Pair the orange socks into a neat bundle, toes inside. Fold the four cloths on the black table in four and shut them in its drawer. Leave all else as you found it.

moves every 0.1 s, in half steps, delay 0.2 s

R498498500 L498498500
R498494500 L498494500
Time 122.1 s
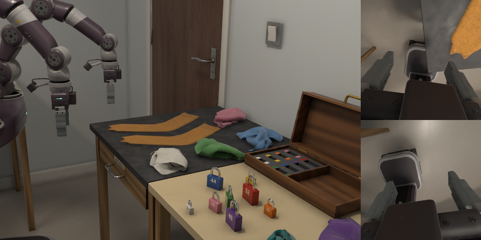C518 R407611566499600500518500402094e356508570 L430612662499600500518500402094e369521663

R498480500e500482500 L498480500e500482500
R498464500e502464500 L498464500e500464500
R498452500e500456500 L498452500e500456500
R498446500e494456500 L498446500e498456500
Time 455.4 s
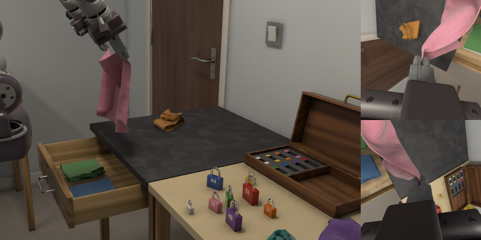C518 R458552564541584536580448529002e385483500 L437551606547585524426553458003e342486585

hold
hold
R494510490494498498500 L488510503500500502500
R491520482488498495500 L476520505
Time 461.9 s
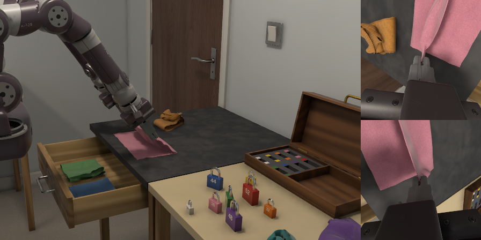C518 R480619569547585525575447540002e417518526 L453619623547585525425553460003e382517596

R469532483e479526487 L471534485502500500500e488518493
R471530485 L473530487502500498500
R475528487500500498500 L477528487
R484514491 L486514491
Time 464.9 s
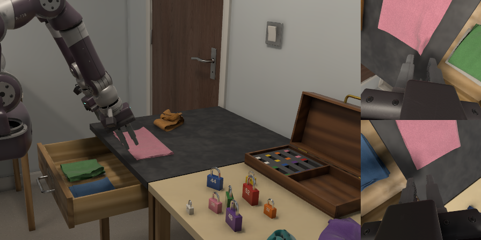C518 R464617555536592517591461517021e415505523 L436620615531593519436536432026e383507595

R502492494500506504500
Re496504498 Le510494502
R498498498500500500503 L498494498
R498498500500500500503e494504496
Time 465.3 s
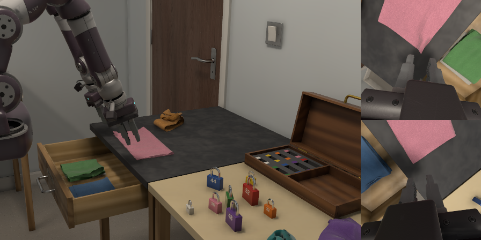C518 R465615553533593516593465510021e419500524 L437619615527595517440531426026e388503596

Re490508494
R500498500
hold
L498498500500500500503
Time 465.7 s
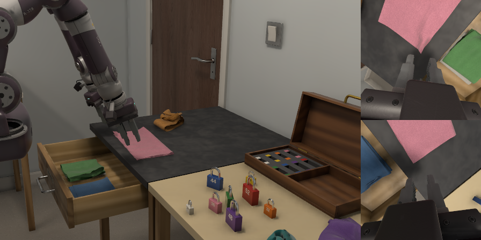C518 R465615553533593515593465510024e417502523 L437619615528595517440531427026e389502596

R502490496500504502500e483508483 L502492502496494500500
R507478488502510506500 L504486504492488504500
R509470484504514510500 L504484504492484506500
R517466481501518512500 L508484504490480508500
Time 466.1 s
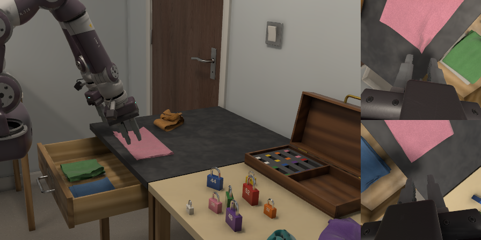C518 R466612552532594515594467506024e415501521 L437617615526595516443528423029e391500598

R523456475501522514500 L512478507486474507500
R519460479504520510500 L510478500486478505500
R508480490502510504500
R502494498
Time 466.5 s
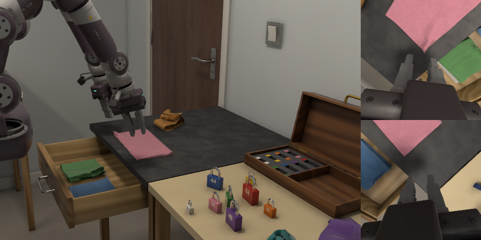C518 R470605548525596513597475494024e417497519 L439614617519597512454519413029e391499599

hold
hold
R502492492502508502500 L508500504496488502503
R507484484504518502503 L514500509494474504500
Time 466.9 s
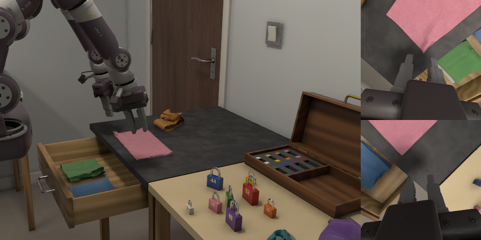C518 R471604547525596513597476491024e417496518 L440613616518598510456517412029e391499599

R511480482506520502500 L518502511494470504500
R513480483506520502500 L518504511494470504500
R515478481506520502500 L516506509494470504500
R517476479506520502500 L516510509494470502503
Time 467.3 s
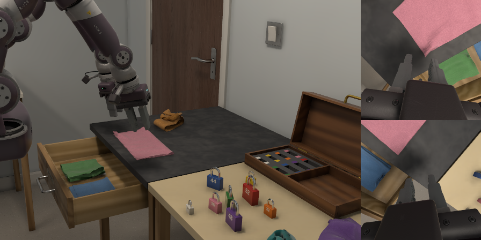C518 R473601544524596513595479479027e416495516 L443614618514599509472513405032e393501600

R519476479504520504500 L516510509494470502500
R521476479504520504500 L516510509494470504500
R521474479504522502500 L516514509492470504500
R521472477504522502500 L514516509494470504500
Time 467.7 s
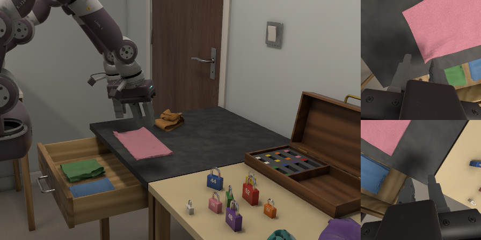C518 R477596540524596513591482463027e416494513 L447616620509599507494507400035e397505602

R523470477506520502500 L514514507494470504500
R525470475506520502503 L516516507494470502503
R527468473506526502500 L516526507494468502500
R531462471508530504500 L516534507496466504500
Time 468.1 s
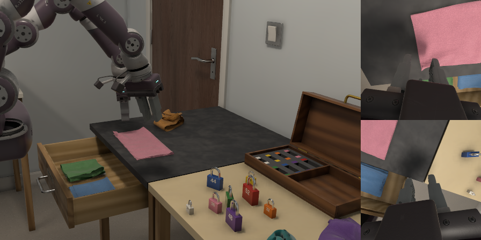C518 R482590535524596513585486449027e416493511 L451620622505600503517502402035e402511604

R533462473508532504500 L514538507496466506500
R529470475508530504500 L510536504498470504500
R521478479504522502500 L506530502498480502500
R513482485502512500500 L500522500
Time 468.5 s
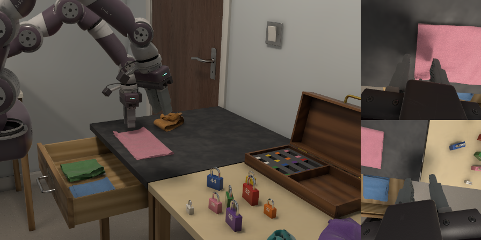C518 R489583529524596513571492430030e417492508 L454627623500600500542500409038e407519607

R508488490502508500500 L496516500
R506490492502508500500 L496514500
R504492494502508502500 L498510500
R502494496502506502500 L500506500
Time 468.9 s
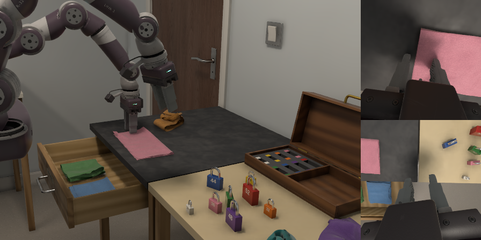C518 R493580526524596513564494423030e418492507 L454632624500600500547500412038e410523608

R500496498500504500500
hold
hold
hold
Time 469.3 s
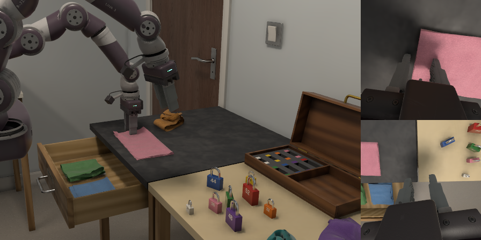C518 R493579525524596513560495421030e419492507 L455634624500600500547500412038e410524608

hold
L498502498496500498494
L500502496492500496488
R498498500 L500502494494500496500
L500502494498500498493
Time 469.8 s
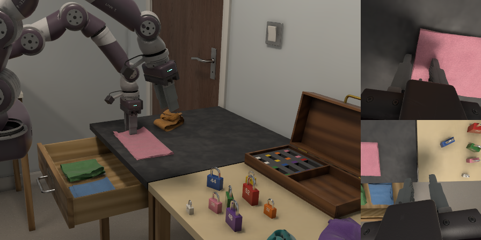C518 R493579525524596513561495421030e419492507 L455634623501600497547496412026e410524609

L502500494498502498500
L500502494498502500496
L500502494498500500500
L500500494496500498495
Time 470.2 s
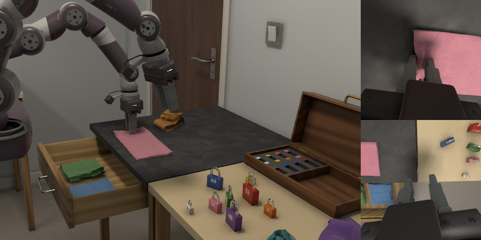C518 R493579525524596513561495421030e419492507 L456634622503600495546494411015e410524609

L500500494496500498500
L500502496498500498495
L502500494498500498495
L502500492
